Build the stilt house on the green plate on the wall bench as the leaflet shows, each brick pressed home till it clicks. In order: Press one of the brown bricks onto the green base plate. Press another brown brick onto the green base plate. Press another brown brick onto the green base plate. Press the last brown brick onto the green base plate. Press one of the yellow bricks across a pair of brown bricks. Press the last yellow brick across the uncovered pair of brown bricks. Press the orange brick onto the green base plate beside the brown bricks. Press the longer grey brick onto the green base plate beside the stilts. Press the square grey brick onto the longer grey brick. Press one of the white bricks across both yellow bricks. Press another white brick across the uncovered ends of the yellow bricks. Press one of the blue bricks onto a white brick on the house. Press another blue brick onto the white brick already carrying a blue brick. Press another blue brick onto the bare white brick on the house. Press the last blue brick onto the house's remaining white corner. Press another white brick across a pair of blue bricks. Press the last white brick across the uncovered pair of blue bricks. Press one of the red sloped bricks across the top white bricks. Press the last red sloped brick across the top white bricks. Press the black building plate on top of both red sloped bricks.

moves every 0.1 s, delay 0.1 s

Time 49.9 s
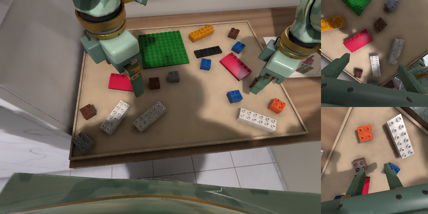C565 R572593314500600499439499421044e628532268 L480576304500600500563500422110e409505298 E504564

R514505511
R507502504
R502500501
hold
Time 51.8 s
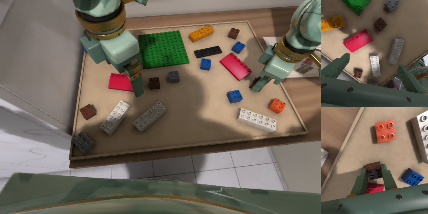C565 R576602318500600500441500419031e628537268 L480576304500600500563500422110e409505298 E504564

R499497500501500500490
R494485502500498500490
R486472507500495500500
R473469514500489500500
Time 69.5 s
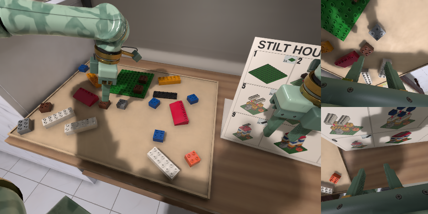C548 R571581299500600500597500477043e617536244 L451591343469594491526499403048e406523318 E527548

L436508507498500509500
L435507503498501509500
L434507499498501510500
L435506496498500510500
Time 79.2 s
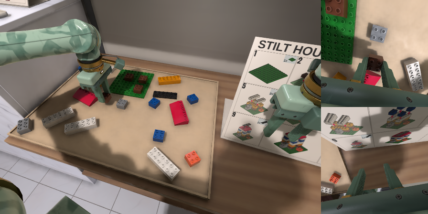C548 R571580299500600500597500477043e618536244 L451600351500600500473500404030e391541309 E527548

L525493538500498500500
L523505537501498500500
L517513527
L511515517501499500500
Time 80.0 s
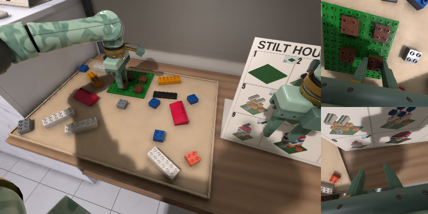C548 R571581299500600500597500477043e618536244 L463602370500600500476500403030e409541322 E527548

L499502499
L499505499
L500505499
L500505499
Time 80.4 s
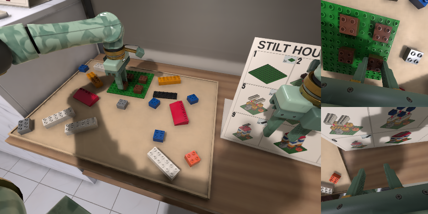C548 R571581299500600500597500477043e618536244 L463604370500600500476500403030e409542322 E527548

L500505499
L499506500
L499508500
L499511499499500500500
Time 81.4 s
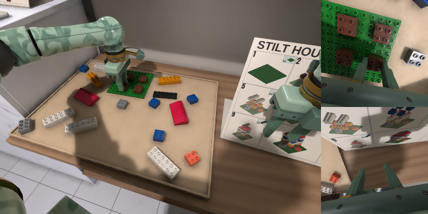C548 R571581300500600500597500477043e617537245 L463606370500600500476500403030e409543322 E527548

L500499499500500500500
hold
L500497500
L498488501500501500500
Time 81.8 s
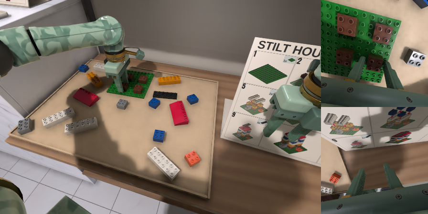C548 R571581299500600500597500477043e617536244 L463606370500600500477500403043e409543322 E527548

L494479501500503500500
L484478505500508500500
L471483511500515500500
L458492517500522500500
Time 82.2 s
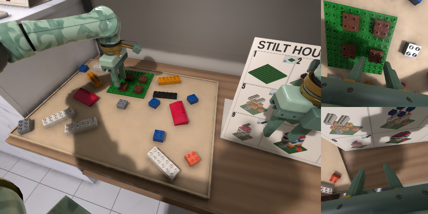C548 R571581299500600500597500477043e617536244 L458598372500600500468500405043e405540320 E527548

L449499520500527500500
L448503521501528500500
L453505519501525500500
L465506513501518501500
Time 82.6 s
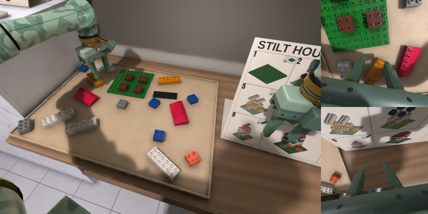C548 R571581299500600500597500477043e618536244 L437598381501600500435500424043e401543317 E527548

L479507508501511501500
L490504504500506500500
L497501501500502500500
hold
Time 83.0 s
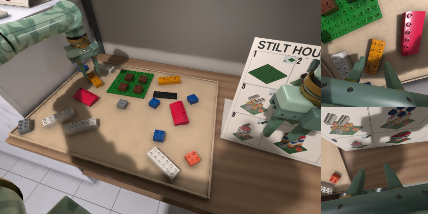C548 R571581299500600500597500477043e618536244 L428600384501600500424500435043e400544317 E527548

hold
hold
hold
L501499500
hold
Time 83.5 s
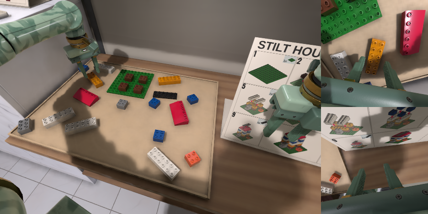C548 R571581299500600500597500477043e618536244 L429600384500600500424500435043e401544317 E527548

hold
hold
L500505499
L500510498e499500500
L500514499
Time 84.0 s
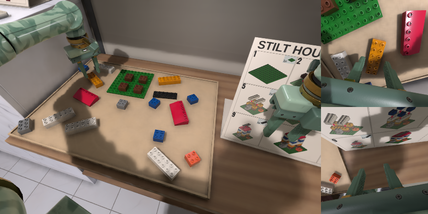C548 R571581299500600500597500477043e617536244 L429601384500600500424500435043e401544317 E527548

L500514500
L500510500
L500506499501500500460
L500502499501500500460
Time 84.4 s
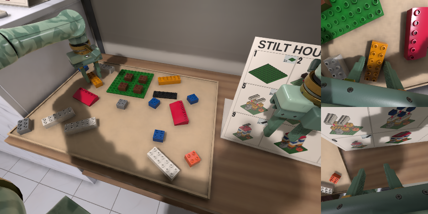C548 R571581299500600500597500477043e618536244 L429606383500600500424500435043e401545317 E527548

L500500499500500500462
hold
L501497500
L507485500500497500500
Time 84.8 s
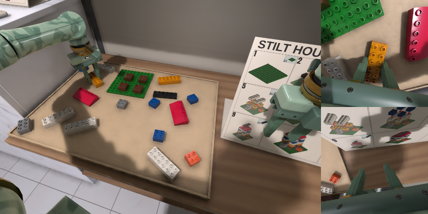C548 R571581299500600500597500477043e618536244 L429607383500600500424500435030e401545317 E527548

L517472499500493500500
L534470498500487500500
L548475499499481500500
L558484500499477500500
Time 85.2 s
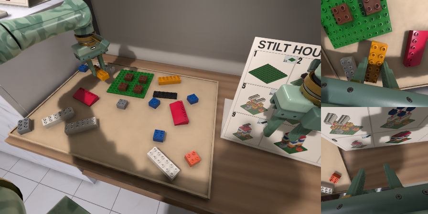C548 R571581299500600500597500477043e618536244 L443596383500600500438500422030e406541321 E527548

L561494499500476500500
L559501498500477500500e536494515
L553505499500479499500e535495513
L539507500500484499500
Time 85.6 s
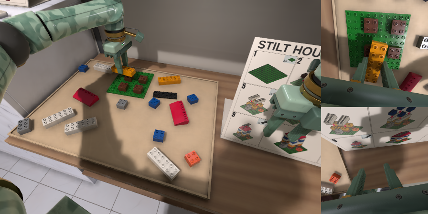C548 R571581299500600500597500477043e617536244 L468595383500600500468500405030e422539328 E527548

L523508499500490500500
L510504499
hold
hold
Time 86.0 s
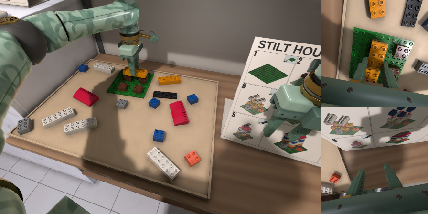C548 R571581299500600500597500477043e617536244 L475597383500600500476500403030e427539329 E527548

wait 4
L499499500
hold
hold
hold
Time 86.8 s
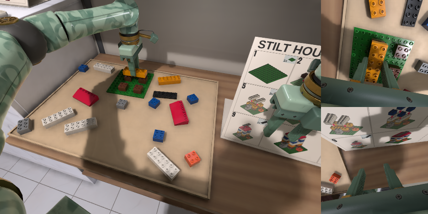C548 R571581299500600500597500477043e617536244 L474597383500600500476500403030e426539329 E527548

L500502500501499500500
L500505500
L499505500
L500504500
L500504499
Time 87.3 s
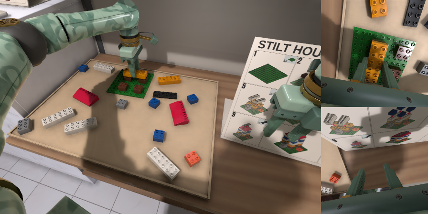C548 R571581299500600500597500477043e617536244 L474599383500600501477501403030e426540329 E527548

L500505499
L499508499
L499512499499500500500
L499515499498500500500
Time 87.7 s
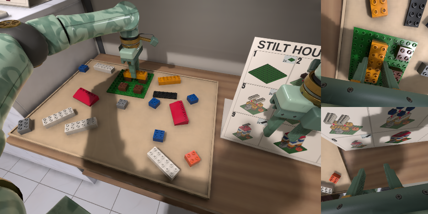C548 R571581299500600500597500477043e617536245 L474600384500600502477502403030e426541329 E527548

L499518499
L499516499498500500500
hold
hold
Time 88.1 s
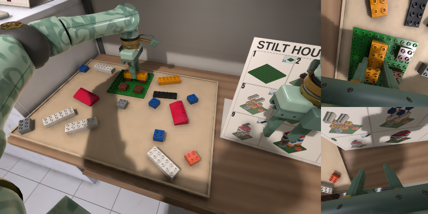C548 R571581300500600500597500477043e617537245 L474601385500600501477501403030e427542330 E527548

L499508499499500500500
L499501499499500500513
L499499499
L500498499500500500500
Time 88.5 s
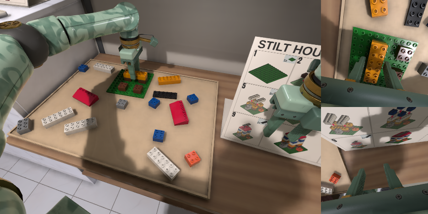C548 R571581299500600500597500477043e617536244 L474601383500600500477500403043e426541329 E527548

hold
L500497499
L501489500
L505480499500498500500
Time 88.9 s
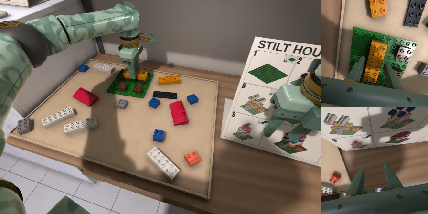C548 R571581299500600500597500477043e617536244 L474600383500600500477500403043e426541329 E527548

L517479498500495500500
L530484498500491500500
L545494499500487500500
L554503498500484500500
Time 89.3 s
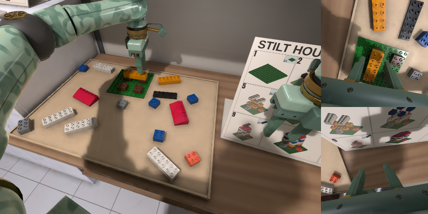C548 R571581299500600500597500477043e618536244 L487592383500600500490500400043e437537331 E527548

L555510497500483500500
L549514498500485500500
L535515499500489500500
L522512499501493500500
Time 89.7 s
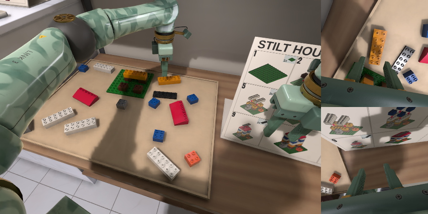C548 R571581299500600500597500477043e617536244 L506597383500600499510500401043e454539331 E527548

L509507499
L502502499
L500500500500500499500
hold
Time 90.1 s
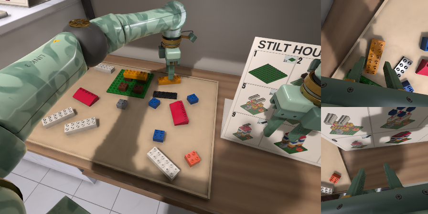C548 R571581299500600500597500477043e617536244 L510600382500600500515500401043e460541330 E527548

hold
L499504499
L498510500500501500500
L499514500e502504499
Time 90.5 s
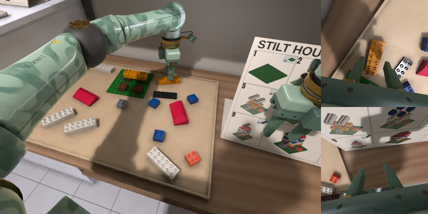C548 R571581299500600500597500477043e617536244 L510601383500600500515500401043e460541330 E527548

L500515499
L499510500
L499506500500500500460
L500502500500500500460
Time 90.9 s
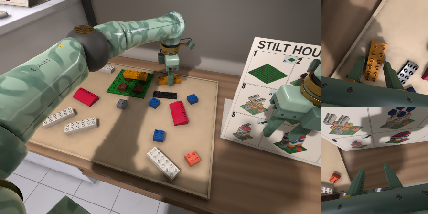C548 R571581299500600500597500477043e617536244 L510607383500600500514500401043e461543330 E527548

L500500499500500500460
hold
hold
L500500499500500500466
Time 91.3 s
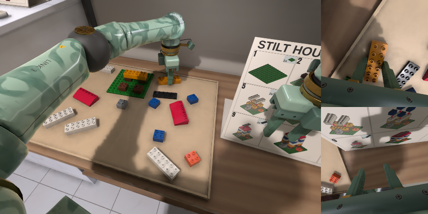C548 R571581299500600500597500477043e617536244 L510607383500600500514500401030e461544330 E527548

L499497499
L493481497500502500500
L485464494500504500500
L471458489501508500500
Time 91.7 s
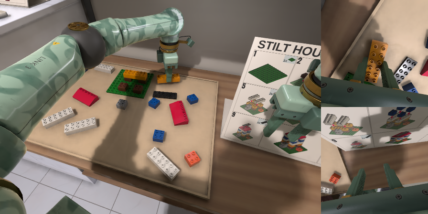C548 R571581299500600500597500477043e617536244 L508602382500600500512500401030e458542330 E527548

L458463484500511500500
L449478481499513500500
L445493480499515500500
L447506480499514500500e444502488
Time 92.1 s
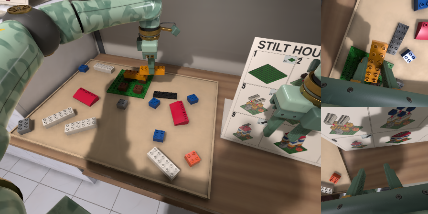C548 R571581299500600500597500477043e617536244 L487590374501600501492501400030e428535329 E527548

L453514482499512501500
L465517487499509501500
L478517492499506500500
L490511496500503500500
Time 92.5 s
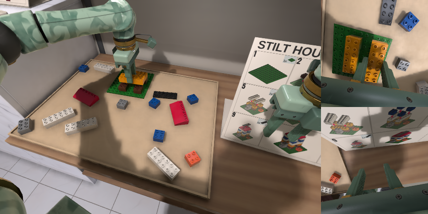C548 R571581299500600500597500477043e618536244 L471597368500600500478500403030e413538324 E527548

hold
hold
hold
L500502500
L499504500499500500500
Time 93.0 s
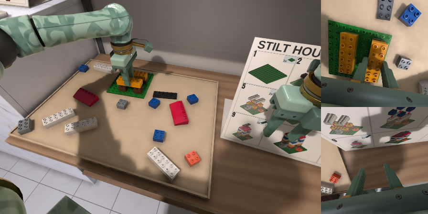C548 R571581299500600500597500477043e617536244 L470598368500600500477500403030e413539324 E527548

L499505499
L500504499
L500505499
L500506500
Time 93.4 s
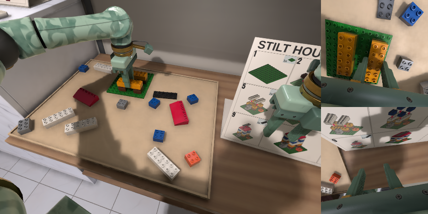C548 R571581299500600500597500477043e617536244 L470600368500600499477499403030e413540324 E527548

L499508499
L499512499499500500500
L499516499
L499517499
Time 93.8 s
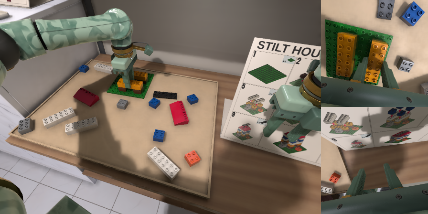C548 R571581300500600500597500477043e617537245 L470601369501600500477500403030e413540325 E527548

L499517499
L499517499498500500500
hold
hold
L499508499499500501500
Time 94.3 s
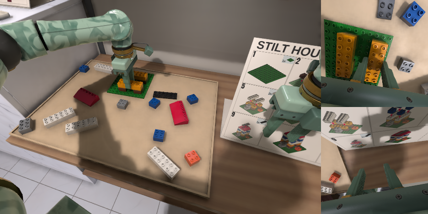C548 R571581300500600500597500477043e617537245 L471601369501600500477500403030e413541325 E527548

L499501500500500501513
L499499500
L500498499501500500500
hold
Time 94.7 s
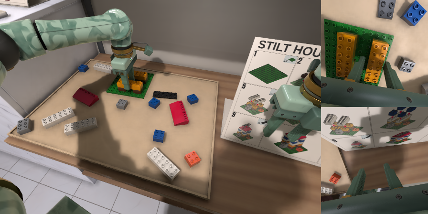C548 R571581299500600500597500477043e617536244 L470601368500600500477500403043e413540324 E527548

L500498499
L501490498
L503480495500499500500
L509478486500496500500
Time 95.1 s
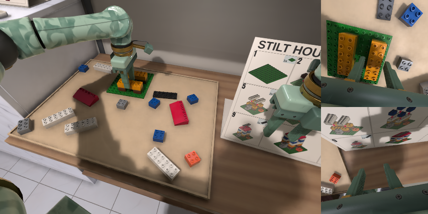C548 R571581299500600500597500477043e617536244 L471597367501600501478501403043e412538324 E527548

L517481475499493500500
L527487463499490500500
L533492455500488500500
L535496451500487500500e514488505
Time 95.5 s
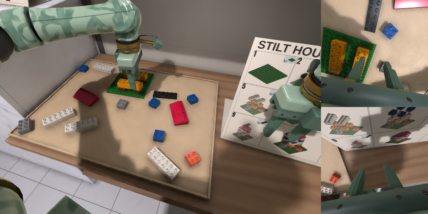C548 R571581299500600500597500477043e617536244 L482591353501600501492501400043e414534324 E527548

L536500449499486500500e521487507
L537504448499486500500
L537507448499486500500
L537508449499486500500
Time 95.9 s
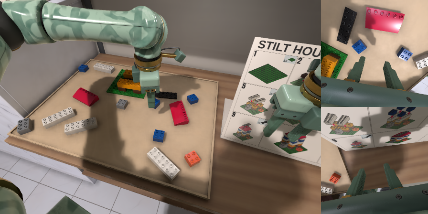C548 R571581299500600500597500477043e617536244 L495591333500600501510501401043e421530327 E527548

L537509449499486500500
L537510448499486499500
L537510449499486499500
L534510453499487500500
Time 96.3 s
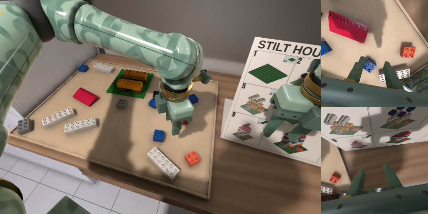C548 R571581299500600500597500477043e617536244 L513596309500600500534501406043e446526330 E527548

L530509458500489500500
L522508469500492499500
L514506480499495499500
L506503490499498499500
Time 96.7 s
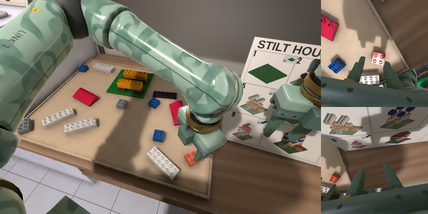C548 R571581299500600500597500477043e617536244 L522599296499600501545501411043e460524329 E527548

L502501497
hold
hold
hold
hold
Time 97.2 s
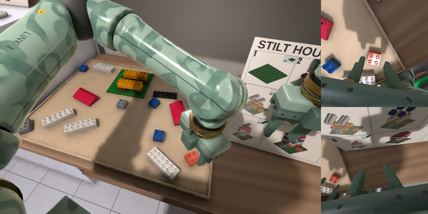C548 R571581299500600500597500477043e617536244 L524600295500600500546500411043e462525328 E527548

L499505499
L498510499
L498514500
L499515500
